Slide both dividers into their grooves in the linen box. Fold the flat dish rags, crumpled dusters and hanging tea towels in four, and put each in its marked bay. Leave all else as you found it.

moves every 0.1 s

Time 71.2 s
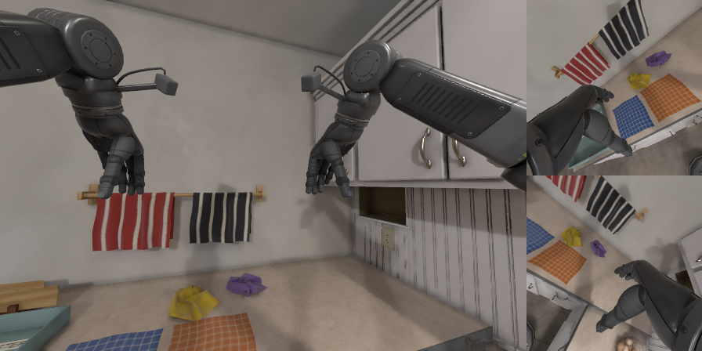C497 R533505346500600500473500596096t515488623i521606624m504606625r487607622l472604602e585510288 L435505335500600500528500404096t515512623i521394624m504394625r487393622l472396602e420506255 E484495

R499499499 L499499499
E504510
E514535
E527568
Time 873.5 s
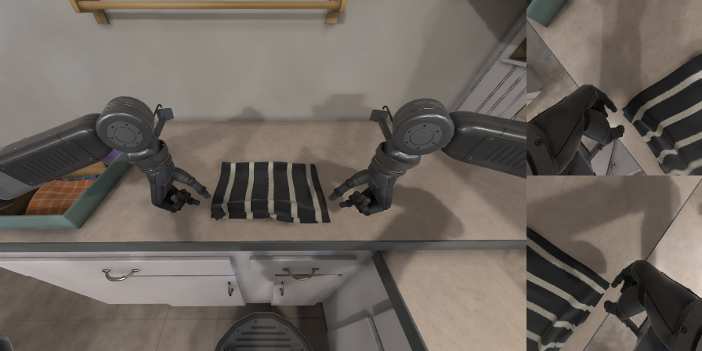C544 R549591319433574504574567500017t515524625i515569626m507543575r490540566l479539560e626541273 L461591321567574501574433496017t515476624i515431625m507456574r490460566l479461560e381556283 E500542

R500497501501495497500t500499500i499501500 L499497502502504503500t500501500i500498500
R500495503502492496500 L499495503503507505500
R500495504503489495500t500498500i499502500 L498494505503510506500t500502500i499498500
R500494504504487493500i500502500 L499492506504512507500
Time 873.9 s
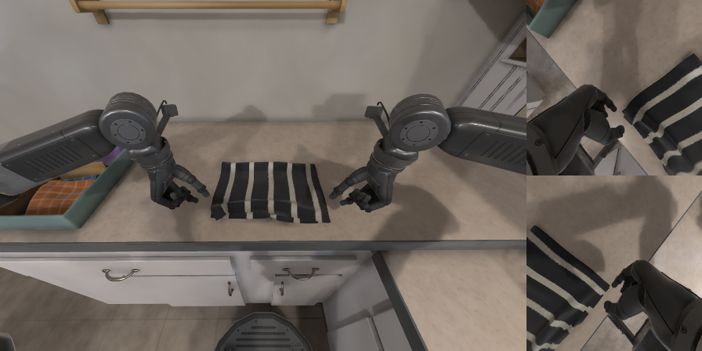C544 R549590320437578499577563509018t515524625i515570626m507543575r490540566l479539560e625540275 L460590322563578498577437488019t515477624i515429625m507456574r490460566l479461560e382555285 E500542

R499494503504486492500 L498492507504512507500t501502500i500498500
R499493503505486492500t500498500i500502500 L499492507504513507500t500502500
R499494503505486493500 L499493508504513507500t500502500i500498500e506490506
R499494504505486493500t500498500i500502500 L500493508505513507500t500502500e505489505
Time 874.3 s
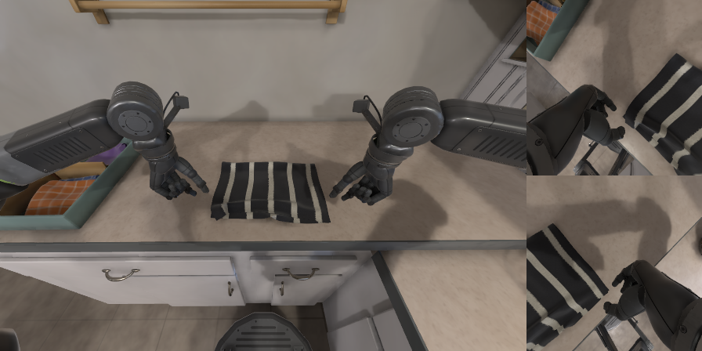C544 R550588321446584493580554528021t514522624i515572626m507543575r490540566l479539560e623538277 L459588325554583492579446471022t515479624i515427625m507456574r490460566l479461560e385552288 E500542

R499495503504486494500e494492504 L500494508505513507500t500502500i500498500e506489504
R498495503504485494500t500498500i500502500 L500494508505513507500e505488504
R498495503504485494500 L500494509505513506500t500502500i500498500e504484501
R499496502505486494500t501497500i500502500 L501495509505513506500
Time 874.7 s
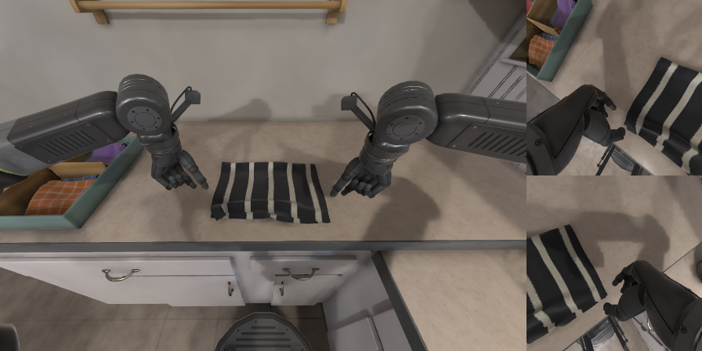C544 R549587323455588488577545546024t514520624i515574626m507543575r490540566l479539560e620535279 L459586328545589488577455454025t515481624i515425625m507456574r490460566l479461560e387547289 E500542

R499496502505486494500 L501496509505513506500t500502500i500498500
R499497502505486495500i500502500 L501496509505514505500t500502500
R499498502504486495500t500498500 L500498509505514505500t500503500i500498500
R499498501505486496500t500498500i500502500 L501498510505514504500
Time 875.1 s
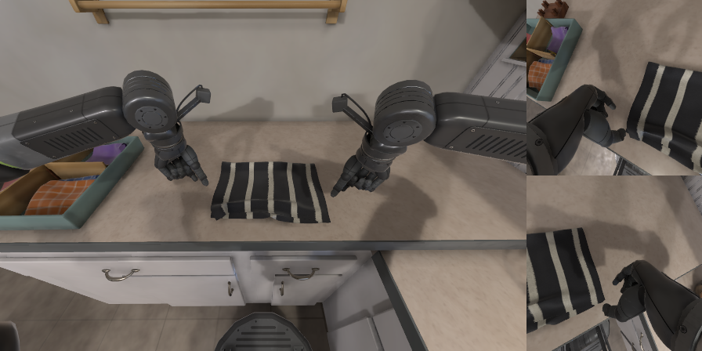C544 R549586324464592486569537562027t515518624i515576626m507543575r490540566l479539560e620534279 L459585332536592487570464438028t515483624i515423625m507456574r490460566l479461560e389545291 E500542

R498498501505486496500 L502499510504513504500t500503500i500498500
R498499501505486496500t500497500i500502500 L503499511504514504500i500498500
R497499501505485496500t500498500 L504499511505514504500t500502500i500497500
R497499501505485496500t500497500i500503500 L504499513505515503500
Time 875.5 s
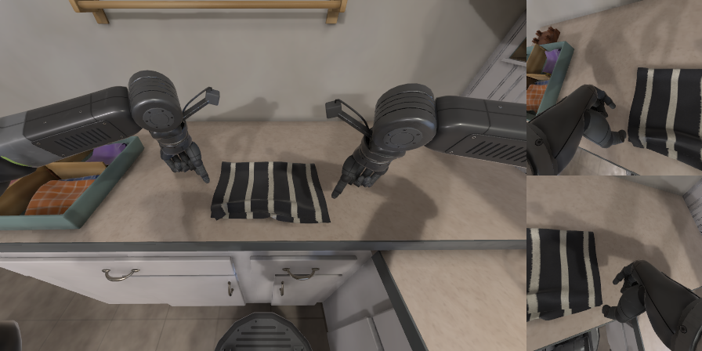C544 R549586325472595486558529577031t515515624i515578626m507543575r490540566l479539560e620535279 L460585337528595486559471424032t515486624i515421625m507456574r490460566l479461560e390545292 E500542

R496499501505485497500i500502500 L505499514505515503500t500502500i500498500
R495499500505485497500t500497500i500503500 L506499514505515503500t500502500i500498500
R495498500505484497500 L508500514506515503500t500503500i500498500
R495498500505484497500t500497500i500503500e502499497 L508500514505515502500i500498500
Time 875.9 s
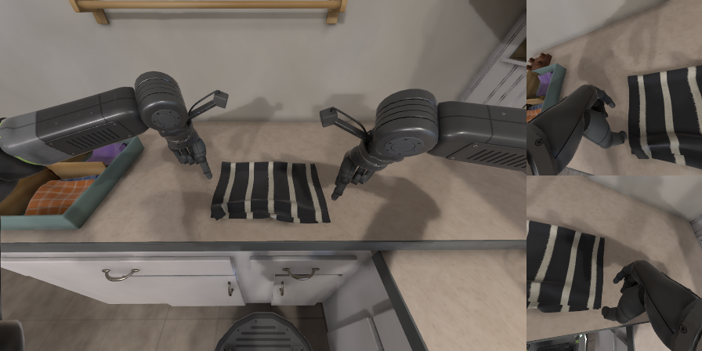C544 R548586325479597487541521589035t515512624i515581626m507543575r490540566l479539560e621536279 L462585343521597487543479412035t514488624i515418625m507456574r490460566l479461560e391546293 E500542

R495499500505485497500 L508500514505516502500t501502500i500498500
R494499500505485498500t500498500i500502500 L509499514505516502500t501502500i500498500
R493499500505484498500t500497500i500502500 L509500515505516502500t500502500i500498500e503500503
R493499500504484498500i500503500 L510500514505515502500t500503500i500497500
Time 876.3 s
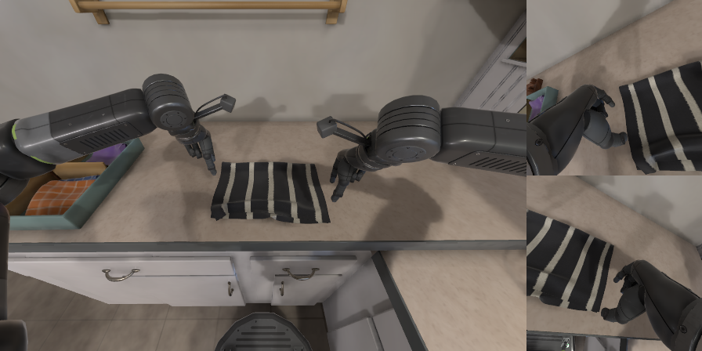C544 R546586326485598489525515596038t515510624i515583626m507543575r490540566l479539560e622536278 L464586348516598489526485405038t515490624i515417625m507456574r490460566l479461560e393547295 E500542

R493499500504485498500t500497500i500503500 L509500513505515502500i500498500
R493499500503485499500 L509500512504516502500t500503500i500498500
R493499500503485499500 L509500512504516502500
R493499501503484499500 L510500511504515502500t500501500i500499500
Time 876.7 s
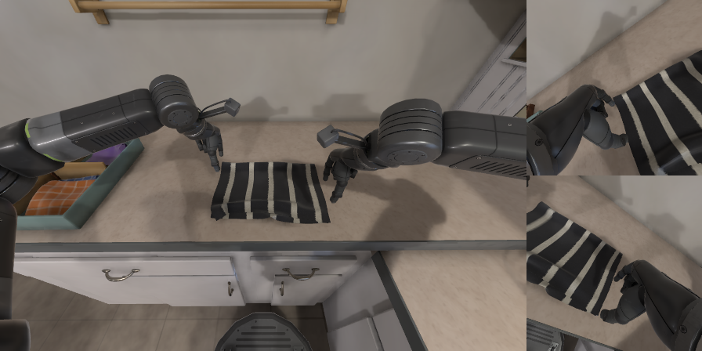C544 R543586326490599491502509600043t515507625i515586626m507543575r490540566l479539560e622537278 L468586354510599491503491400043t515493624i515414625m507456574r490460566l479461560e395548296 E500542

R493499501503484499500 L510500511504515502500
R492499501503484500500 L511500511503515502500
R491500500502485500500 L511501512503516502500
R490501500502485500500e500500500 L512501512503516502500
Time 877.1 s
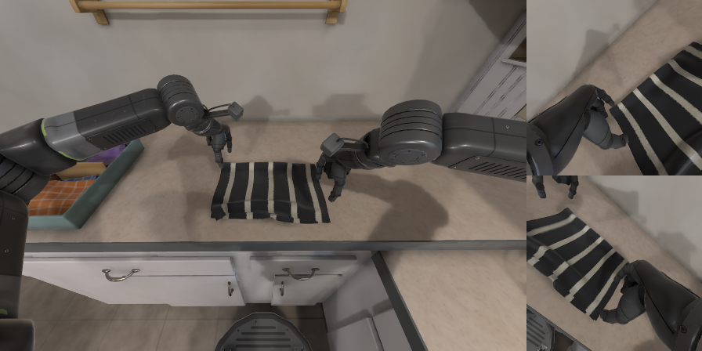C544 R541586327492599492483506598043t515507625i515587626m507543575r490540566l479539560e623539277 L472587359506600493485494401043t515493624i515414625m507456574r490460566l479461560e397549299 E500542

R489501500502484499500 L512501512504516502500
R489501500503484500500 L512501512503515502500
R488501500502484500500 L513501511503516502500e509500506
R488502500502484500500 L514502511503516502500
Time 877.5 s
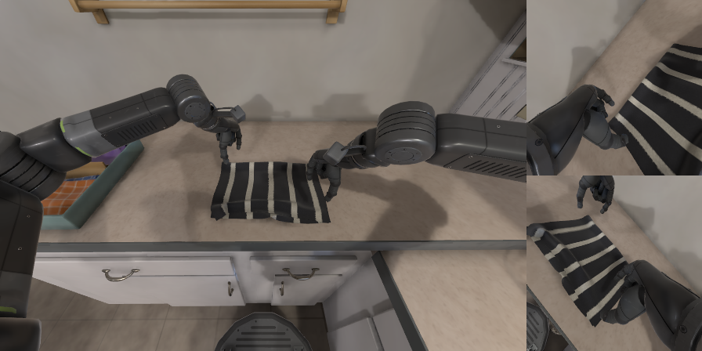C544 R536587327494600494461503592043t515507625i515587626m507543575r490540566l479539560e622540278 L477587364501600496462497408043t515493624i515413625m507456574r490460566l479461560e401550301 E500542

R487502500502484500500 L514501510503516502500
R487502500502485500500 L514502510503515502500
R487502500502484500500 L514502509503516502500
R486502500502484500500 L514503508503516502500
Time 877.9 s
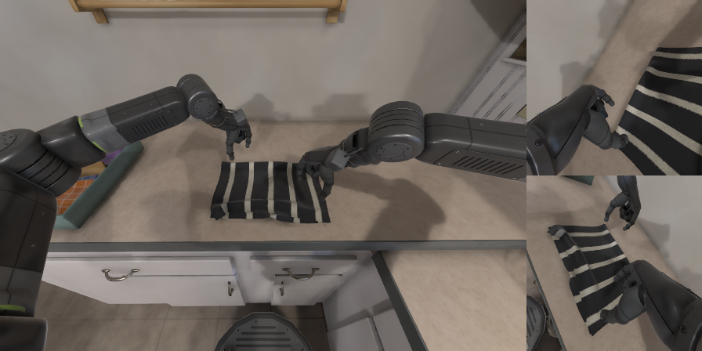C544 R531588328496600495442502581043t515507625i515587626m507543575r490540566l479539560e621541281 L483588369498600500443499418043t515493624i515413625m507456574r490460566l479461560e406551304 E500542

R486503501502484500500 L514502507503516502500
R486503501501484500500 L514502505502516501500
R486504501501484500500 L513503504502516501500
R486504501501485500500e492502510 L512503502502516501500
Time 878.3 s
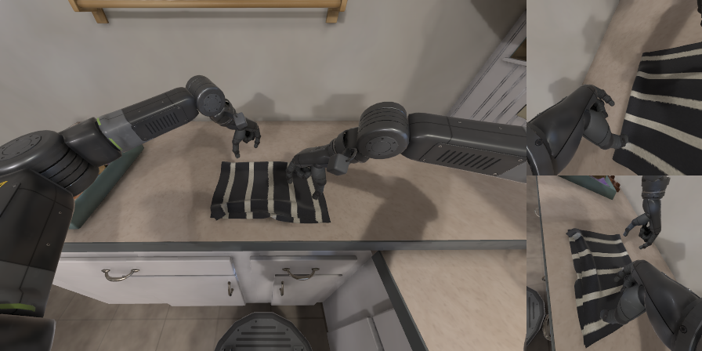C544 R526590329497600496426501567043t515507625i515587626m507543575r490540566l479539560e618542284 L488590371496600503427499432043t515493624i515413625m507456574r490460566l479461560e410553307 E500542

R485504501502484499500e489500512 L513503501503516501500
R484504501502483499500 L513503499502517501500
R484503501501483500500 L513503499502517501500
R489502501500489500500 L508502499501511500500
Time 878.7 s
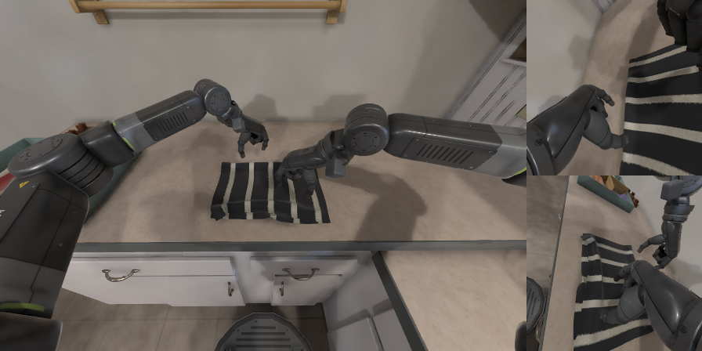C544 R520592330499600498413500549043t515507625i515587626m507543575r490540566l479539560e614544289 L493592372496600507413500450043t515493624i515413625m507456574r490460566l479461560e415556309 E500542

L504500499
L500499499500501500500
hold
hold
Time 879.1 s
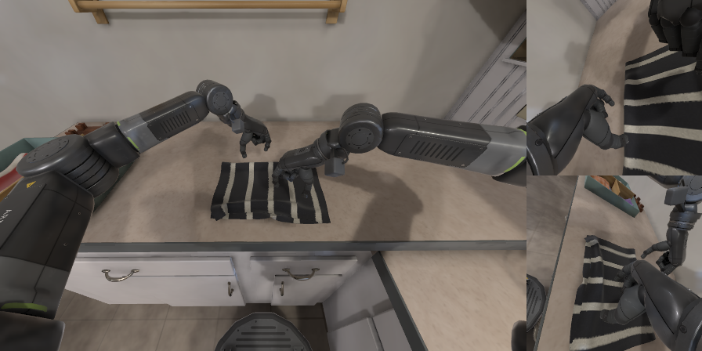C544 R519592330499600497411500545043t515507625i515587626m507543575r490540566l479539560e613544290 L494592372496600508411500454043t515493624i515413625m507456574r490460566l479461560e416556309 E500542

hold
hold
R491502500501492500500 L506500498501508500500
R483505500502484500500 L512502497501516500500
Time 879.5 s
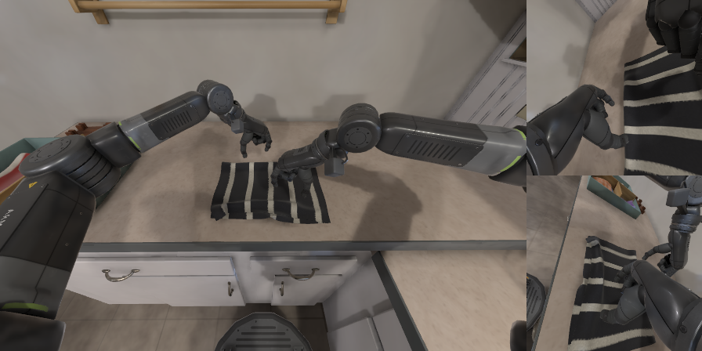C544 R517593330499600498408500540043t515507625i515587626m507543575r490540566l479539560e613544291 L496592372496600509409500460043t515493624i515413625m507456574r490460566l479461560e417557309 E500542

R477507502502479500500 L516504497502520500500
R478508503501480500500 L515505498502520500500
R480509503501481499500 L515506498502520501500
R482510502501483499500e480508516 L513507498501518501500e520503505
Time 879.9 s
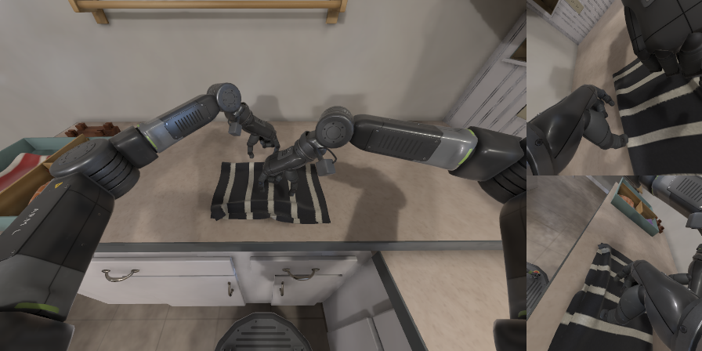C544 R510596331500600499401500514043t515507625i515587626m507543575r490540566l479539560e605549298 L502595371498599511401500485043t515493624i515413625m507456574r490460566l479461560e424560311 E500542

R485511502501486499500e482506513 L511508498501515501500
R487513501501489500500 L508510498501511500500
R491515500501493500500 L505513499501507500500
R495516498500496500500 L502516499500504500500
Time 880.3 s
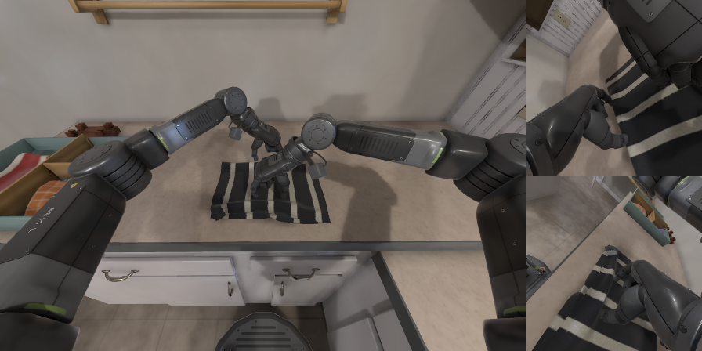C544 R505602332501600500400501501043t515507625i515587626m507543575r490540566l479539560e599551302 L505600372499599512400499499043t515493624i515413625m507456574r490460566l479461560e429561312 E500542

R499517494 L501519499
R500516492 L501520499
R500510493 L500514499
hold
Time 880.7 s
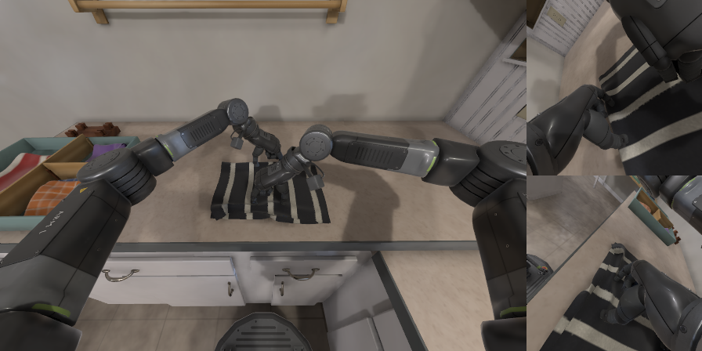C544 R505607330501600500400501500043t515507625i515587626m507543575r490540566l479539560e600555302 L505606371499599512400499500043t515493624i515413625m507456574r490460566l479461560e430566312 E500542

hold
hold
hold
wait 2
L499498498
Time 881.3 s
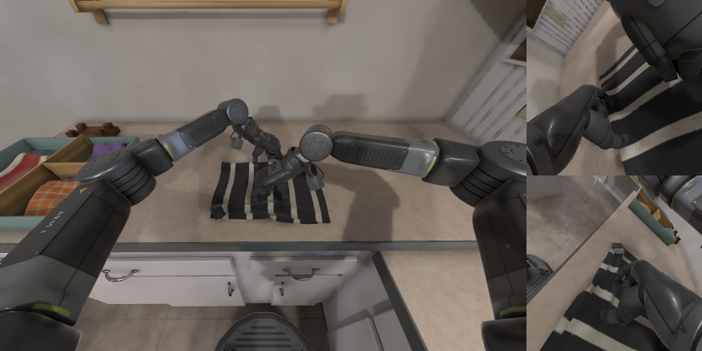C544 R505607330501600500400501500043t515507625i515587626m507543575r490540566l479539560e600555302 L505606372499599512400499500043t515493624i515413625m507456574r490460566l479461560e429566312 E500542

hold
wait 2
R499500499 L500499499
R499501499 L500500499
R500502499 L500502499
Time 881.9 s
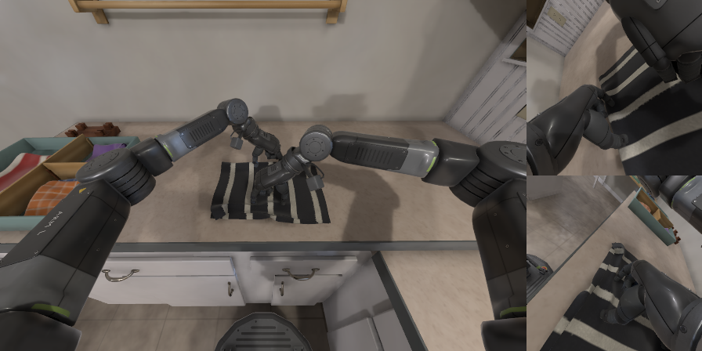C544 R505607330501600500400501500043t515507625i515587626m507543575r490540566l479539560e600555302 L505606371499599512400499500043t515493624i515413625m507456574r490460566l479461560e429566312 E500542

R500503499 L500503500
R500504499 L500504500
R499504499 L500504500
R499503499 L499504499
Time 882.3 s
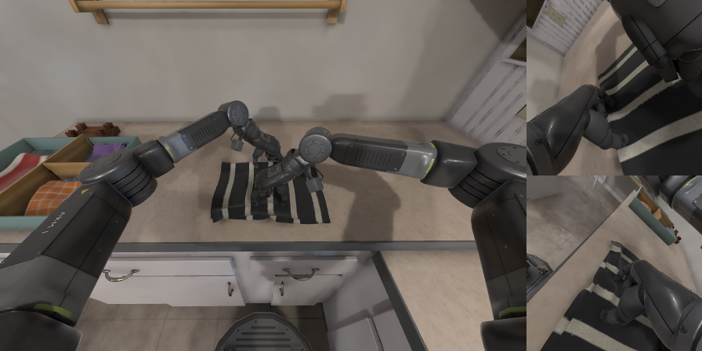C544 R505609330501600500400501500043t515507625i515586626m507543575r490540566l479539560e600556302 L505608372499599512400499500043t515493624i515413625m507456574r490460566l479461560e430567312 E500542

R500504499 L499503499
L499503500
L499503500
R500503499 L499504500
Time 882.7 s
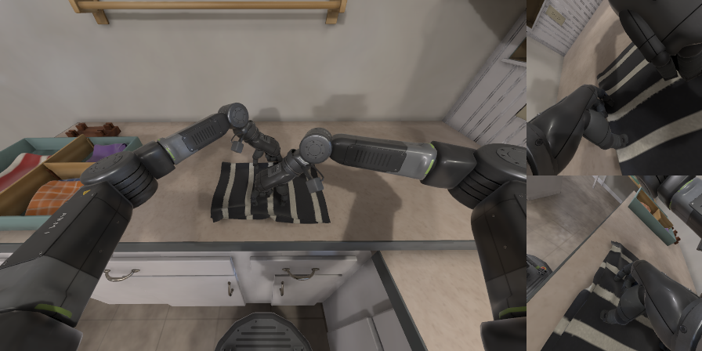C544 R505609331500600500400500500043t515507624i515586626m507543575r490540566l479539560e600556302 L505609372500599512400500500044t515493624i515413625m507456574r490460566l479461560e430567313 E500542

Ri501501500
Rt501500500 L499504500
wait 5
R500503499500500500500t500501500i500499500 Lt500496500i501504500
Rt500509500i500491500m500500498r500500499l500500499 Lt500488500i501512500m500500498r500500498l500500498
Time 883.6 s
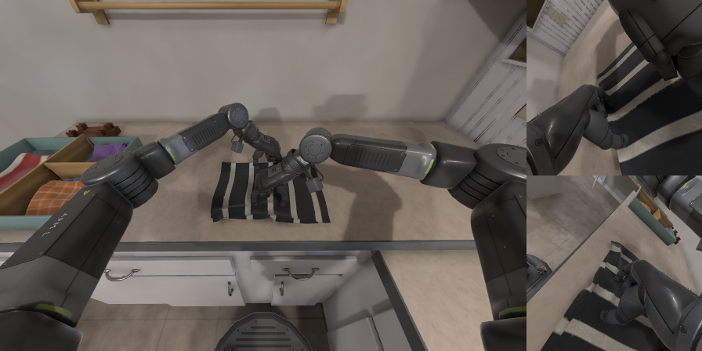C544 R505609331500600500400500501043t515507624i515586625m507543575r490540566l479539560e600556302 L505609372500599512400500500044t515493624i515414625m507456574r490460566l479461560e430568313 E500542

Rt501518499i501482499m500500497r500500497l500500497 L499503500t501480499i502520499m500500497r500500497l501500497
Rt502524498i502477498m500500497l501500497 Lt501480498i501520498m500500497
Rt502523496i502479496m500500497r500500497 Lt501483497i501517497m500500497r500500497l501499497
Rt501514498i501488498m500500497r500500497l501501497 Lt500491499i500509499m500500497r500500497
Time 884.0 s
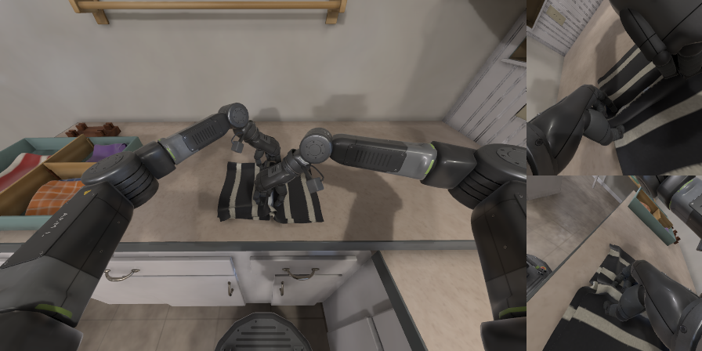C544 R505609331500600500400500501013t516527623i517565624m507543571r490540563l479539557e600556302 L505609372500599512400500500014t515474623i516434623m507456570r490460563l479461557e430568313 E500542

Rt500506499i500496499r500500498l500500499 Lt500496500i500503500r500500498l500500499
R499501498t499494502i499507502m500500501r500500501l500500501 Lt500505501i500495501m500500501r500500501l501500501
Rt499486502i498515502m500499503r500501503l500500504 L498503499t500512502i499488502m500500505r500499504l500500502
Rt499483502i498517502r500501504 L498503499t500513502i499486502r500500504l500500502
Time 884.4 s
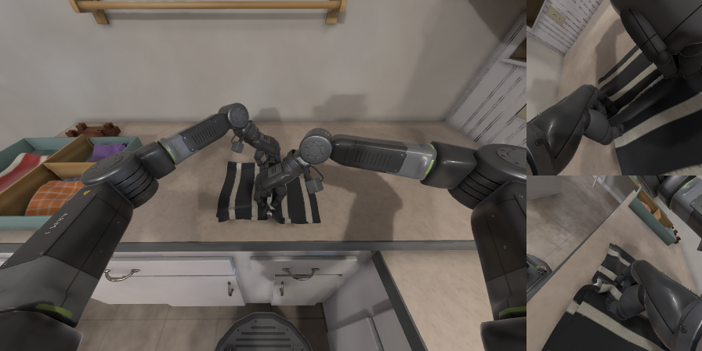C544 R505609330500600500400500501008t515531622i516564624m507543570r490540562l479539556e600556302 L505609372500599512400500500013t515473623i516434623m507456569r490460562l479460556e430568313 E500542

Rt500483502i499515502m499500502r500500502l500500502 Lt500513501i499486502m500501503r500500502l500500502
Rt500486501i500511501m499501502r500500502l500500501 Lt500510500i499488501m499500502r500500502l500500502
Rt500489501i500507501 Lt500507500i500490501
Ri500505500 Ll500501501
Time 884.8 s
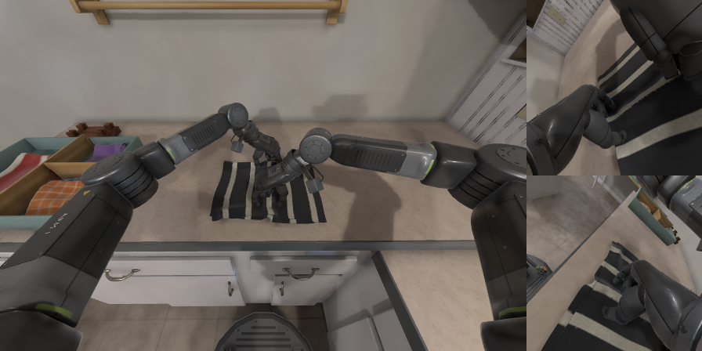C544 R505609331500600500400500501034t515513624i515581626m506543574r490540566l479539559e600556302 L505609373500599512400500500034t515488624i514421625m506457574r490460566l479460559e430568313 E500542

Ll500501501
Rt501500500i500501500 Lt501500500
Rt501510499i501491499m500500499r500500499l500500499 Lt501493500i501504500m500500499r500500499
Rt501519498i501483498m501500497r500500497l500500497 Lt501484498i502514498m501500497r500500497l500500498
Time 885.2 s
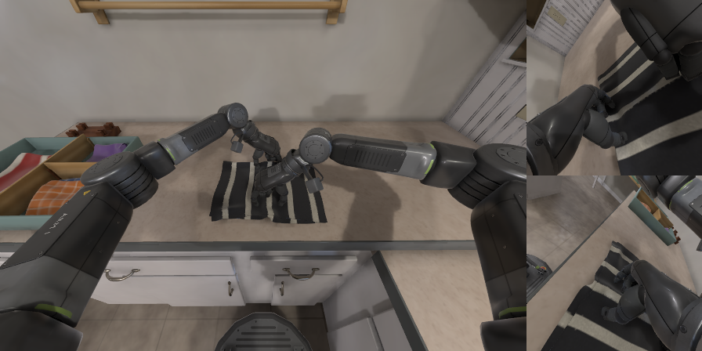C544 R505609331500600500400500500035t515513624i515582625m506544574r490540566l479539559e600556302 L505609373501599512400501500036t515488624i515419626m506456574r490460566l479461560e430568313 E500542

Rt502525496i502477496l501500497 Lt501476496i502522496l501500497
Rt501519497i501485497m500500497r500500497 Lt501480496i502521496m500500497r500500497
Rt501510499i501493499m500500497r500500497l501501498 Lt501487498m500500497r500500497l501499497
Rt500501501i500501501m500500497l501500498 Lt500496500i500504500m500500497
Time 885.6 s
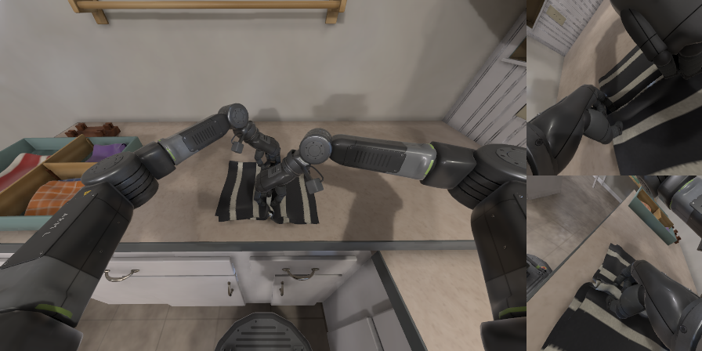C544 R505609330500600500400500501003t516535621i517561622m506544570r490540562l479540556e600556302 L505610372500599512400500500005t516468621i516439622m506456570r490460562l479461556e430568312 E500542

R499502499t499498502i499503502m500500497r500500497l500500498 Lt500500501i500499501m500500497r500500497l500500498
Rt499497502m500500497r500500497l500500498 L499503499t500502502i500497502m500500497r500500497l500500498
R500503499r500501498 Lt500503502m500500497l500500498
Rm500501500l500501500 L499504499i499497502m500499498r499499499l500499499
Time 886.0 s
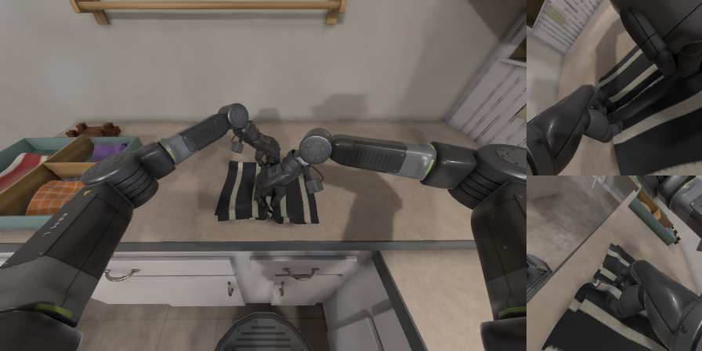C544 R505609331500600500400500501004t516534623i516563624m506544566r490540559l479540554e600556302 L505609373500599512400500500005t516467623i517439623m506456566r491460559l479460554e430568313 E500542

Rt500496501i500502501m500500501r499501501 Lt500504501i499496502m500499500
Rt500492501i500505501m500501503r499500503l500500503 Lt500507501i499493502m500500502r500500503l500500503
Rt499488501i499508501m500501504r500499504l500500503 Lt499511501i499489501m500501507r500500504
R500503499t499487502i499509501m500500505r500500504l500500503 Lt500511501i499488501
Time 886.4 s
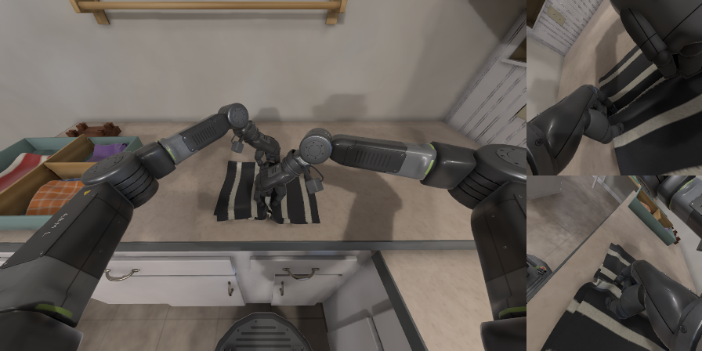C544 R505609331500600500400500501012t515529623i516567625m507545569r490540562l478540556e600556303 L505609373500599512400500500012t515473624i516435624m507457570r490459562l479460556e430568313 E500542

Rt500487502i499509501m500500504r500501503l500500502 L499504499t500510501i499488501m500500505r500500502l500500502
Rt500488502i499508501r500500502l500500502 Lt500508501i499490502r500500502
Rt500489501m500500502r500500502 Lt500507501i499491502m500500502r500500502l500500502
Rt500490501 Lr500500502
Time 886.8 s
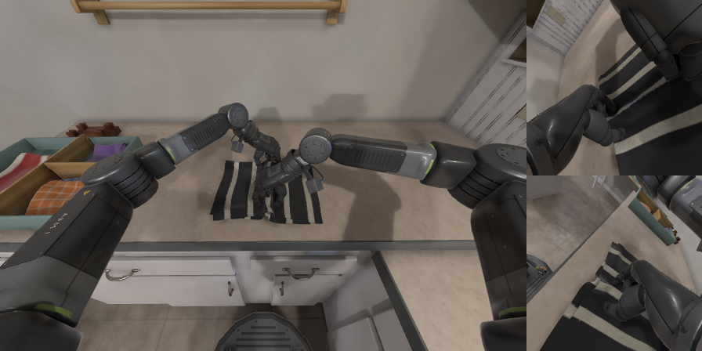C544 R505609331500600500400500501024t515521624i515575626m507544573r490541565l478540559e600556303 L505609373500599512400500500025t514481625i515427625m507457574r490459564l478460558e430568313 E500542

R501503500t500502500i500498500l501499501 Lt501497500i500499500r500500502l501501502
Rt501511499i501491499m500499500r500500499l501499500 L500504499t501488499i501508499m500500499r500500501l501501500
Rt502520496i502483496m500500497r500500497l501500498 Lt502480496i502515497m500500497r500500497l501500498
R501503499t502524494i503479494 Lt503476494i503521495r500500497
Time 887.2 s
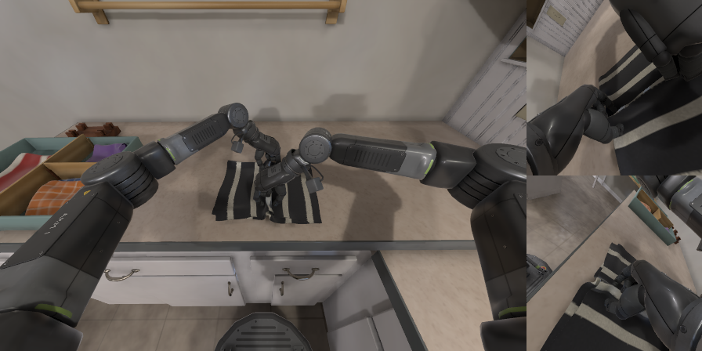C544 R505609331500600500400500500006t516532622i516563623m507544572r490541564l479540558e599556302 L505609372500599512400500500007t515469623i516436624m507457572r490459564l479461558e430568313 E500542

Rt502519494i502483495m500500497r500500497l501500497 Lt502481495i502518495m500500497r500500497l501500497
Rt501510497i501491498m500500497r500500497l500500498 L498503499t501489497m500500497r500500497l500500498
R499501499t500503500i500497500m500500497l500500498 Lt500495499i501505499m500500497l500500498
R500502499t500499501i500501501m500500497r500500497l500500498 Lt499500501i500500501m500500497r500500497l500500498
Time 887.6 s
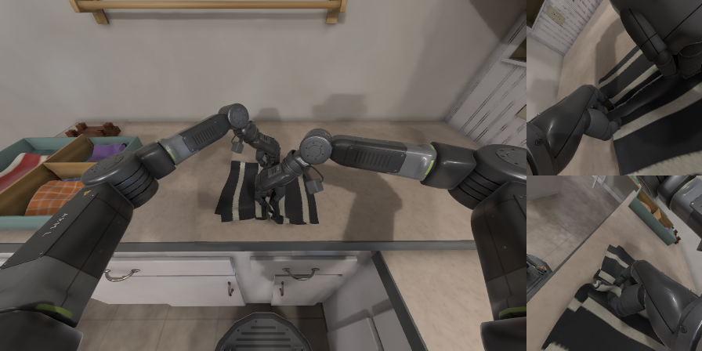C544 R505610330500600500400500501000t516540621i517557622m507544568r490540561l479540555e600556302 L505610372500599512400500500000t516460621i517443622m507457569r490460561l479461555e430568313 E500542

R500503499t500498502i500502502m500500497l500501498 L499503499t499502501i499498501m500500497r500500497l500499498
Rt499497502i499503502m500500497r500501497l500501498 L499504499t499503502i499497502m500500497l500499498
R500503499t499496502i499504502m500501498 Lt499503502i499496502m500499498r500499499
Rm499500500r500501500 Lt499504501i499495502m500499500
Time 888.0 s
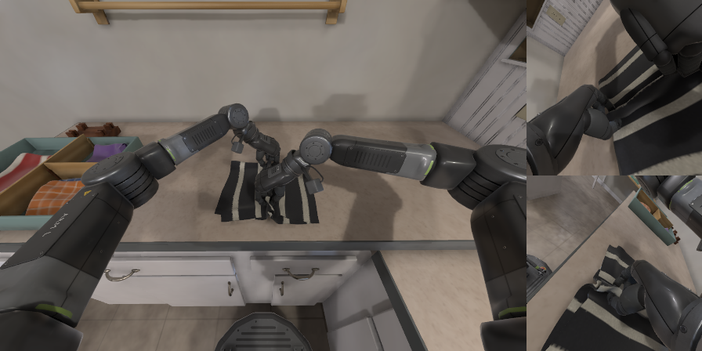C544 R505609331500600500400500501000t515540622i516558623m507544565r490541558l478541553e600557302 L505609372500599512400500500000t515462623i516443623m507456565r490459558l479460553e430568313 E500542

Rt500496502m500500502l500500501 Lt500504501r499499501l500500501
Rt500493502i499505502m500501503r500500503l501498502 Lt500506501i499494502m500500502r499500503l500501503
Rt500490502i499507502m500500505r500499503l501498504 Lt500508502i499492502m500503505r500501504
Rt500489502l500499502 Lt500508502m499501507l501502504
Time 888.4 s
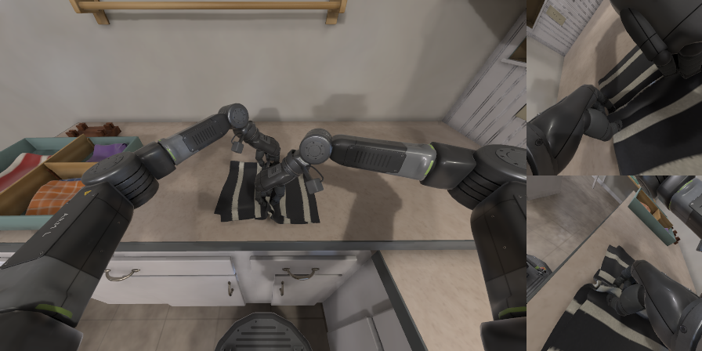C544 R505609331500600500400500501000t515536623i516559624m507544569r490541561l479539556e600557303 L505609373500599512400500500001t515466623i516441623m507458569r490460562l478461555e430568313 E500542

R501503499t500489502i499507502r500500502l500500502 L499504500t500508502i499491503r500500502
Rt500490502i499508502m500500502r500500502l500500502 Lt500508501i498492502m499499504r500500502l501501502
Rt500498501i500502501m500500504r500500504l500500503 Lt500501500i499495501m500499502r500500504l500499502
Rt501507499i501495499m500500502r500500502l500500501 L499504499t501492498i500502499m500499500r500500502l500499501
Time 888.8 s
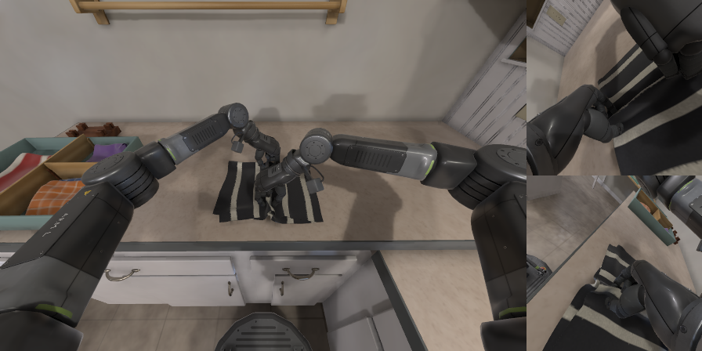C544 R505609331500600500400500501007t515531624i516562625m507544573r490541564l478539558e600556302 L505609373500599512400500500008t515471624i515438624m506457574r490460565l479461558e430568313 E500542

R500503500t501515496i502487496m500500498r500500498l500501498 Lt502484497i502509498m500500497r500499498l500499499
Rt501517495i502485495l501501497 Lt502479494i502516495r500500497l501500497
Rt501515495i502486495m500500497 Lt502483494i503515495m500500497r500500497l501500497
Rt501513495i502488495m500500497r500500497l501501498 Lt501486495i502513495m500500497r500500497
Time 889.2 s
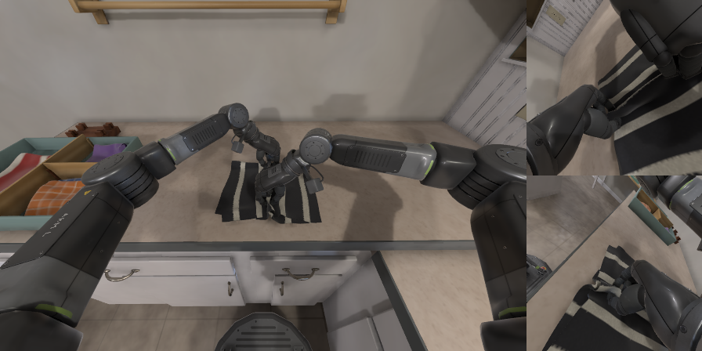C544 R505609330500600500400500501000t516540622i517555623m507544570r490541562l479540556e600556302 L505609372500599512400500500000t516460622i517443623m506457570r490460562l479461556e430568313 E500542

R500502499t501513495i502487495m500500497l500500498 Lm500500497l500500498
R500503499t501514495m500500497r500500497l500500498 L498504499m500500497r500500497l500500498
Ri502486495m500500497r500501497l500500498 Lt501485494i502514495m500500497l500499498
Rt502514495m500500497l500501498 Lm500500497r500499497l500499498
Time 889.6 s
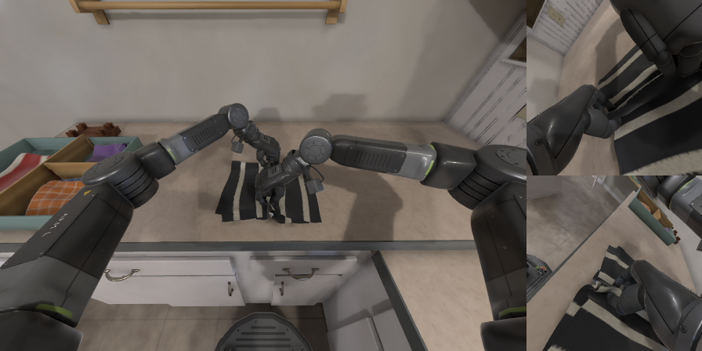C544 R505609331500600500400500501000t515540622i516556623m507544567r491541559l479540553e600556302 L505609372500599512400500500000t516459622i516443623m506457567r490460559l479461554e430568313 E500542

Rt502515494i503485494m500500497r499501498l500501498 Lm500500497l500499498
Rm500500497r499501498 Li503515494m500500497
Rm500501498l500501499 Lm500499498r499499498l500499499
Rr500501499 Ll500499499
Lm500499499
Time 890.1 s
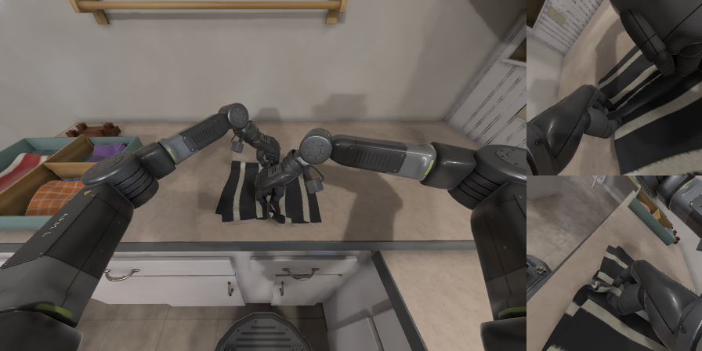C544 R505609331500600500400500501000t516540622i518555624m507545563r490542556l478542551e600557302 L505609373500599512400500500000t516459622i517443624m506456564r490458557l478459552e430568313 E500542

Lr500499499
Rr500501500
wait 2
R500497498500499499500 L498499499
R500491498 L498493499
R500482499 L499484499
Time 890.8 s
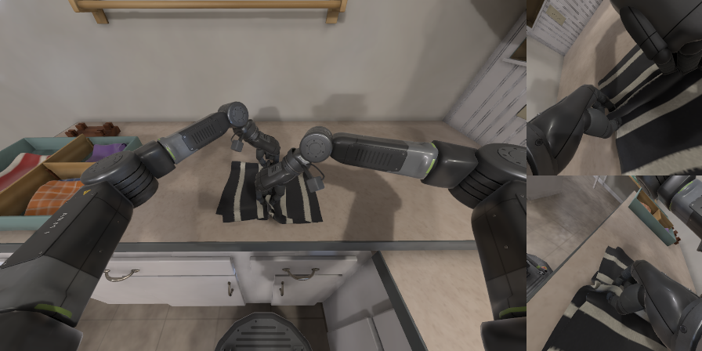C544 R505607330500600500400500500000t516540622i518555624m507545563r490543556l478542551e600556302 L505608372499599512400499500000t516459623i517444624m506455563r490457556l478459551e430567312 E500542

R500475498500499500500 L499475499
R500470498 L499469498
R500468498 L499467498
R499466499 L499466499
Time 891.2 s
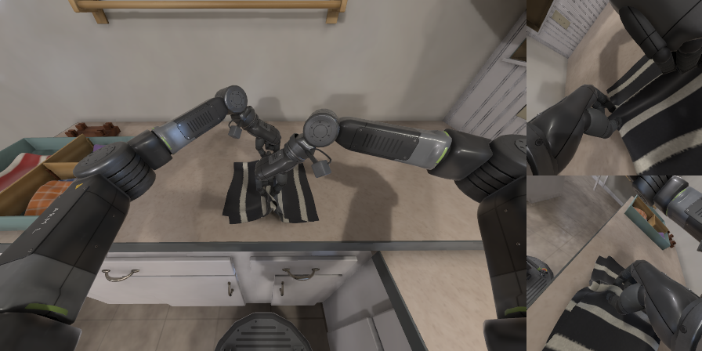C544 R505596330500600500400500499000t516540622i518555624m507545563r490543556l478542551e600552302 L505597372499599512400499500000t516459623i517444624m506455563r490457556l478459551e430562313 E500542

R499467499e497483500 L499467499500499500500
R499467499e496481500 L499467499
R498467499 L498467499
R497467499 L497467499501500500500
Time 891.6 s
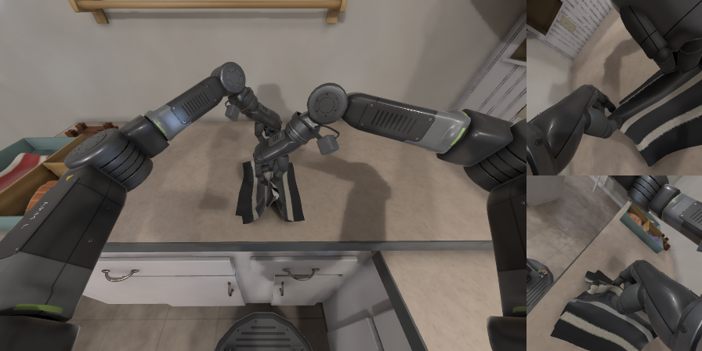C544 R505584330500600500400500499000t516540622i518555624m507545563r490543556l478542551e599545301 L504584372499599512400499499000t516459623i517444624m506455563r490457556l478459551e431556313 E500542

R496468499 L497468498e502479499
R495468499 L497468498e502480498
R495467498 L496467499501500500500
R495468499 L495468498
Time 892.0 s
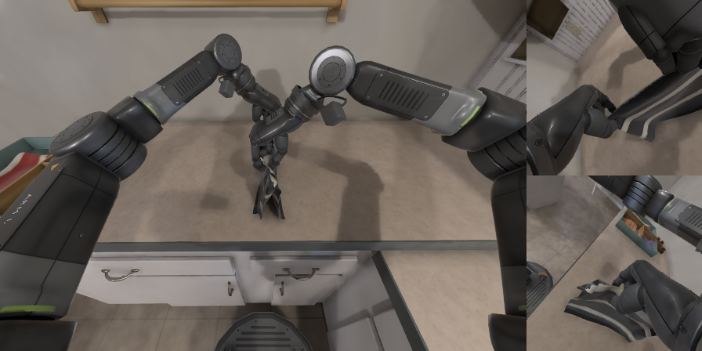C544 R504573330500600500400500499000t516540622i518555624m507545563r490543556l478542551e597539301 L503573372499599513400500499000t516459623i517444624m506455563r490457556l478459551e432548313 E500542

R494468499e489482501 L494468498502500500500
R492469499 L493469499
R490469498 L491469499502500500500
R489472498 L490471498
